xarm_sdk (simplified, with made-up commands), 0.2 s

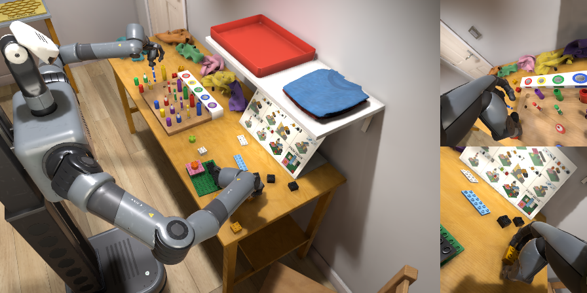R 611 -227 22, 0 0 -100, 99 15 0, 44, tips 17 16 123, 26 77 124, 6 77 124, -13 40 67. L 497 499 234, -1 0 -100, -70 -72 1, 13, tips 17 -26 107, 26 -67 109, 6 -44 75, -13 -40 67. Base. Camera 194 -824 1045, 30 62 -72, 90 -43 1
right.set_servo_cartesian([610.7, -226.9, 21.9, 179.9, -0.2, 98.4])
right.set_gripper_position(393)
right.move_thumb(17.0, 16.0, 123.1)
right.move_index(26.3, 76.9, 124.3)
right.move_middle(5.6, 76.8, 124.1)
right.move_ring(-13.1, 40.5, 66.5)
left.set_servo_cartesian([496.6, 499.2, 234.0, 179.7, 0.2, -44.2])
left.set_gripper_position(112)
left.move_thumb(17.0, -26.0, 107.3)
left.move_index(25.8, -66.7, 108.8)
left.move_middle(5.6, -43.6, 74.6)
left.move_ring(-13.1, -40.3, 66.8)
base.move(0.0, 0.0, 0.0)

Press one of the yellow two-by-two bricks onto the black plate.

right.set_servo_cartesian([610.8, -226.8, 21.7, 179.9, -0.2, 98.4])
right.move_thumb(17.1, 16.1, 123.1)
right.move_index(26.6, 77.5, 124.2)
right.move_middle(5.6, 76.7, 124.1)
right.move_ring(-13.2, 40.3, 66.4)
left.set_servo_cartesian([496.4, 499.6, 233.7, 179.7, 0.2, -44.2])
left.set_gripper_position(111)
left.move_thumb(17.1, -26.2, 107.4)
left.move_index(25.4, -66.2, 108.7)
left.move_middle(5.6, -43.6, 74.2)
left.move_ring(-13.2, -40.4, 66.2)
